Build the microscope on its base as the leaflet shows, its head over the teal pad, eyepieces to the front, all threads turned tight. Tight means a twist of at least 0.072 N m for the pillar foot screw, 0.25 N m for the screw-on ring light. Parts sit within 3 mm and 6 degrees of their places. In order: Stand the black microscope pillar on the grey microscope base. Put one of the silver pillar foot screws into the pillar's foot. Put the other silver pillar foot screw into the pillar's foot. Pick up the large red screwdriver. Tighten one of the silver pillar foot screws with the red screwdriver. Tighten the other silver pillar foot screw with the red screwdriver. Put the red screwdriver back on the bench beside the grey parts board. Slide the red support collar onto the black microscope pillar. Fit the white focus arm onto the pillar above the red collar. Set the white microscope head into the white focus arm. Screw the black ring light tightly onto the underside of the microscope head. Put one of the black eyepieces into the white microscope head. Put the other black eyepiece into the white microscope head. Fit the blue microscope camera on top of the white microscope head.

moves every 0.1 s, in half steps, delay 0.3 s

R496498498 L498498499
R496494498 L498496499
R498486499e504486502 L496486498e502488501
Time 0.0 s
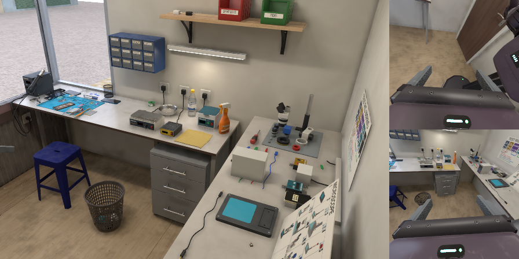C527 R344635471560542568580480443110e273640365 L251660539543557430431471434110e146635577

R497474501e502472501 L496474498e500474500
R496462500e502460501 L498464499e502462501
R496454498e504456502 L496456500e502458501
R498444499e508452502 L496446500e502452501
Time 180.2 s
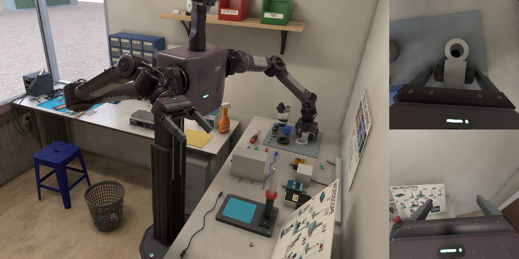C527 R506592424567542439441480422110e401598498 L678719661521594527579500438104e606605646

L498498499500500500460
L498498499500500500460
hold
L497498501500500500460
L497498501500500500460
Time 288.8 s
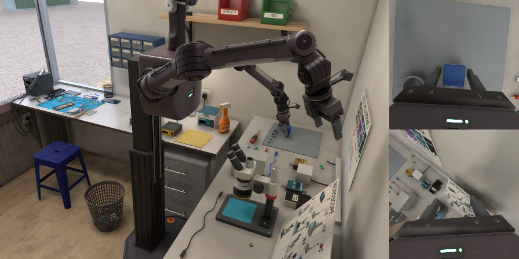C527 R606602453544589515532500405076e500552457 L650713665531594485457500410064e565603663

L496496498500500500460
L495496497500500500490
L496496498500500500490
L496496498500500500490
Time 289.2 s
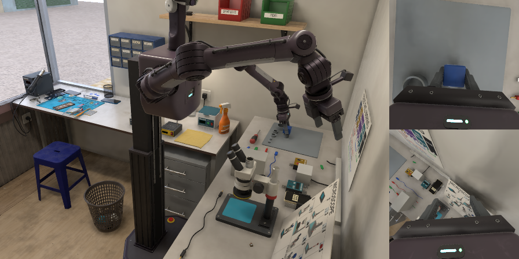C527 R606602453544589515532500405076e500552457 L650713665531594485457500410044e565603663

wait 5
L495478497
L492460489500502500500
L476452459500508500500
L460454424499512502500
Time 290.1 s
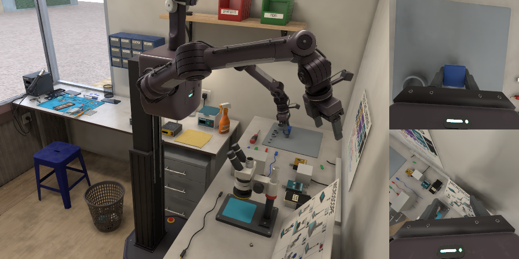C527 R606602453544589515532500405076e500552457 L650713665531594485457500410043e565603663

L451454406501514503500
L446456397502516501500e480476521
L445456395500518500500
L447458395499520502500
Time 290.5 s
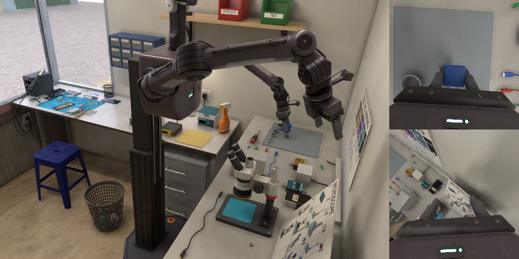C527 R606602453544589515532500405076e500552457 L646704657531594484452500412043e560596670

L447458395499522502500
L444456396500526500500
L444456394500528500500
L443456395501530503500
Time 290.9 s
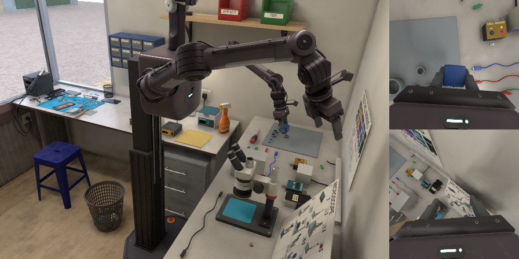C527 R606602453544589515532500405076e500552457 L634695634528594480441501420043e554592674

L443456395500534500500
L444456394500536500500e529486477
Re507500504 L443456395500538500500e538480468
L443456395500540500500
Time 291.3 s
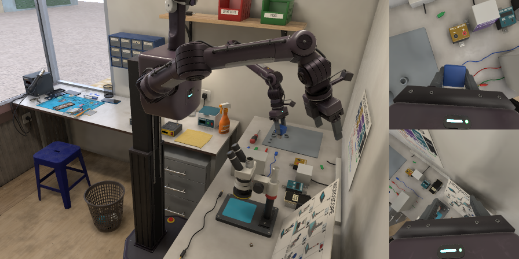C527 R606602453544589515532500405076e501552457 L620684608522594475423501436043e555591674

L442456397500540500500
L442454397497540501500
L441454399497540501500
L441456399500538500500e550472436
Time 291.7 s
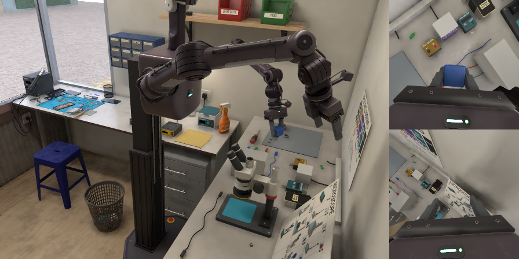C527 R606602453544589515532500405076e500552457 L609676588515594470409502458043e561588669

L441456399500536500500e549466424
L442454397498534499500
L442454397498532499500
L441456399498530499500
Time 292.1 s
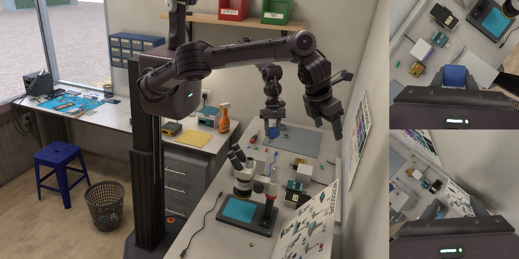C527 R606602453544589515532500405076e500552457 L596667565505594467401501488043e571584657

L443458400497526501500
L443456400499522502500e521470399
L443456400500520500500
L443458400498520499500
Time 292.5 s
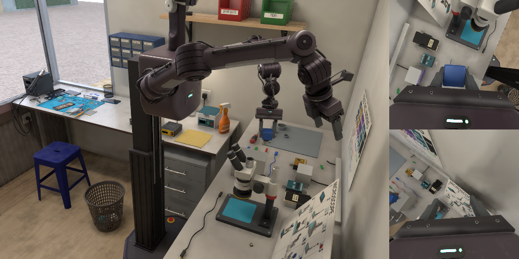C527 R606602453544589515532500405076e500552457 L584657542497594466401502513043e579577639

L444460401498518499500
L448460407498514499500
L458470428498512499500
L472482453498510499500
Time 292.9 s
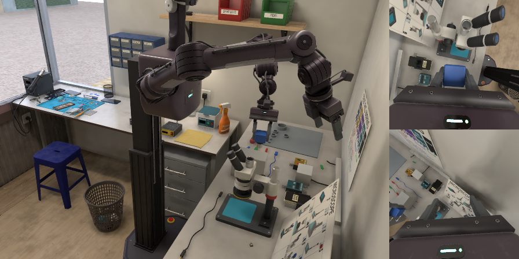C527 R606602453544589515532500405076e500552457 L571648520491594467404501529043e582571616

L485488477
L494494495499502502500
hold
hold
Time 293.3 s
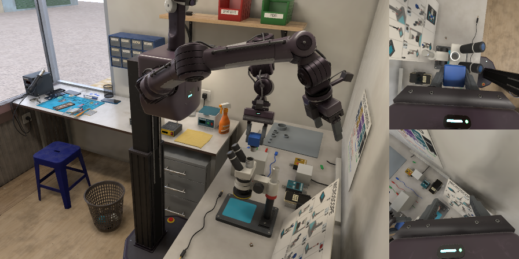C527 R606602452544588515532500405076e500552457 L562642502489594468408502538043e580568599

L499498502
hold
hold
hold
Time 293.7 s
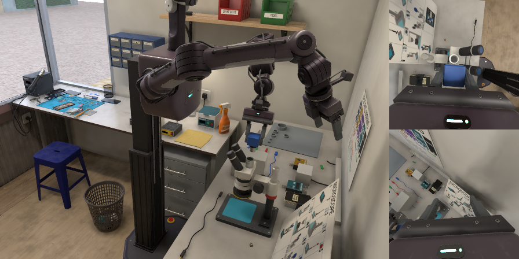C527 R606602453544588515532500405076e500552457 L561642502487594467408501539043e579568598

L501498507
L503498508
hold
hold
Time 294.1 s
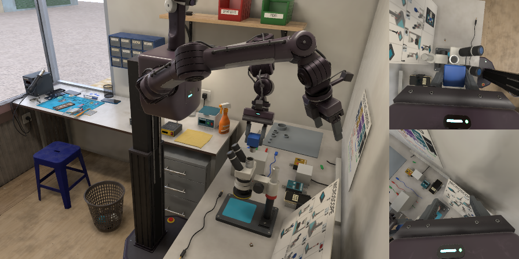C527 R606602452544588515532500405076e500552457 L561642501487594468408501539043e579568598

hold
L498498504
hold
hold
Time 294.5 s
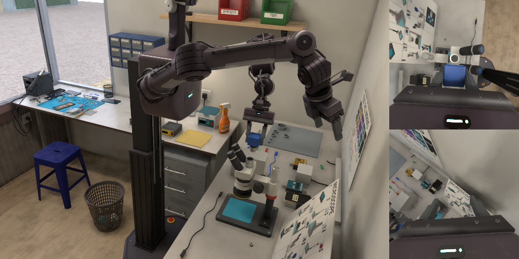C527 R606602452544588515532500405076e500552457 L562642502487594468408501539043e579568598

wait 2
L488498483
L480500463499502497500
L480504459
L484506465
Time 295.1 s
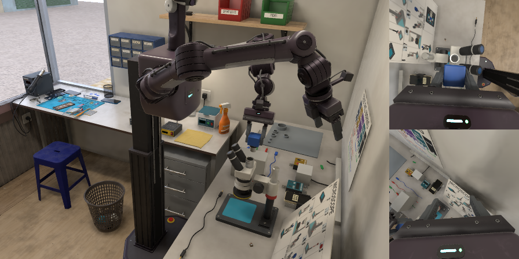C527 R606602452544588515532500405076e500552457 L562642502487594468408501539043e579568598

L490510484
L496514500
L499514506
L500514504
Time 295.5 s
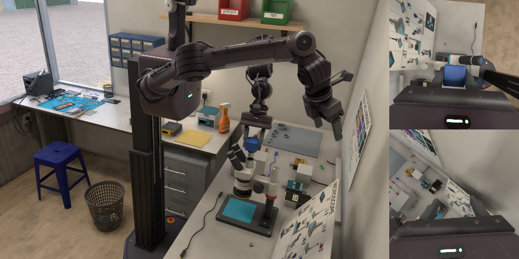C527 R606602452544588515532500405076e500552457 L558643492488594468408502540043e577568589

L499514502
L499516502
L498514504
L498512504
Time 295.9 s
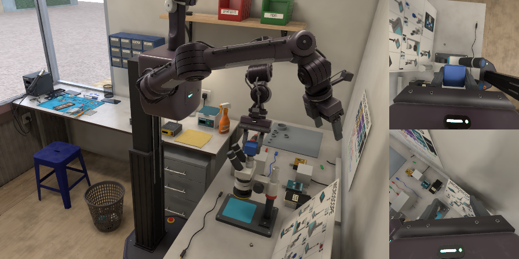C527 R606602453544589515532500405076e500552457 L558647493488594467408502540043e577570589

L500506504
hold
L498498504
hold
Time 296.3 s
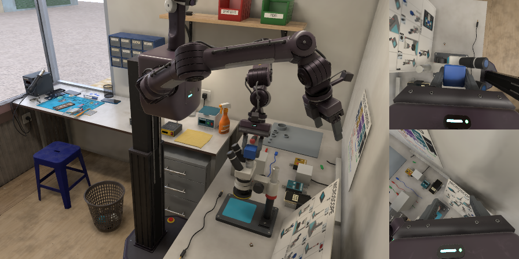C527 R606602452544588515532500405076e500552457 L558650492488594467408502540043e578572588

hold
hold
L498498504500500500512
hold
hold
hold
L498498504498500499500
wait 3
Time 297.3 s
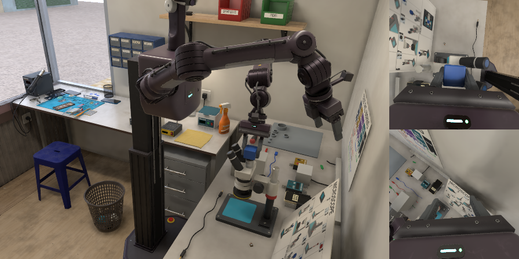C527 R606602452544588515532500405076e500552457 L558651493488594468408502540043e578572588

hold
hold
L501478512
L503454521e496472516
L499440533502500501500
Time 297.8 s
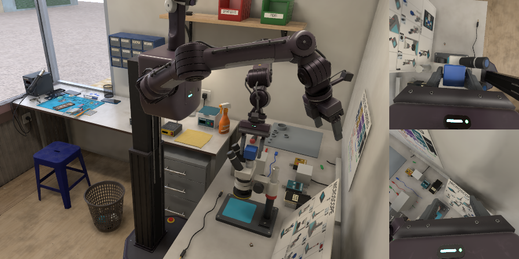C527 R606602452544588515532500405076e500552457 L558650493488594467408503540055e578572589

L490438547
L479438559
L474442565
L475452559
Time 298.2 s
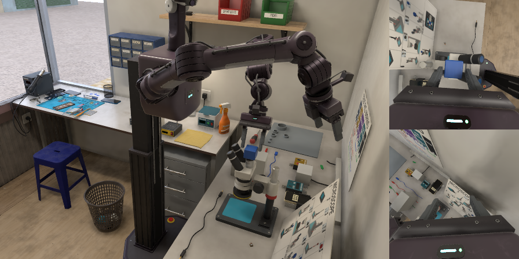C527 R606602452544588515532500405076e500552457 L558642496488594467408502540055e578567593

L479466546
L487482527
L495492511
hold
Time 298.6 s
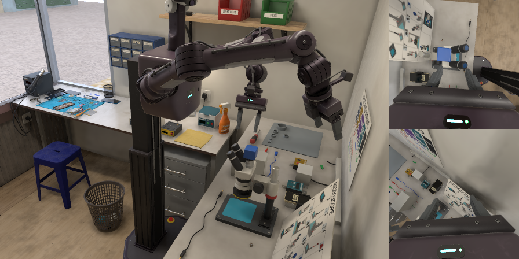C527 R606602453544588515532500405076e500552457 L554630509488594467408502540055e578562605

hold
hold
hold
hold
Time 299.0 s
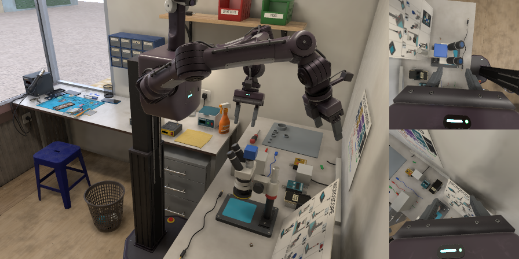C527 R606602452544588515532500405076e500552457 L552628512488594468408502540055e578561607

hold
L498498504
hold
hold
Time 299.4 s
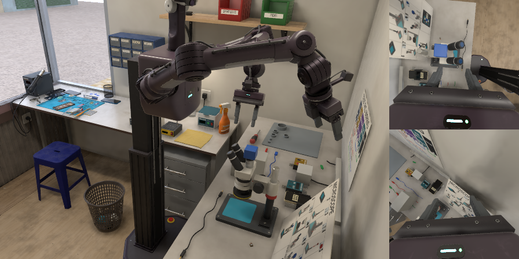C527 R606602453544588515532500405076e500552457 L552628512488594468408502540055e578561607

hold
hold
hold
hold
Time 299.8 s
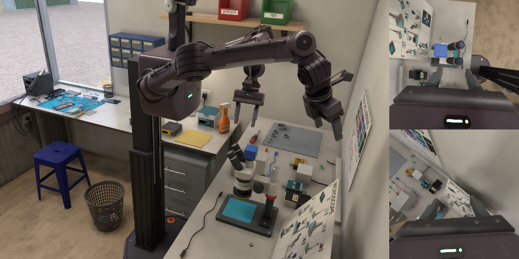C527 R606602452544588515532500405076e500552457 L552627512488594468408502540055e578561607

hold
hold
hold
hold
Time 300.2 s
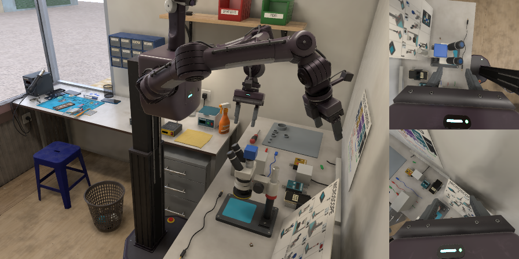C527 R606602452544588515532500405076e500552457 L552627512488594468408502540055e578561607

done
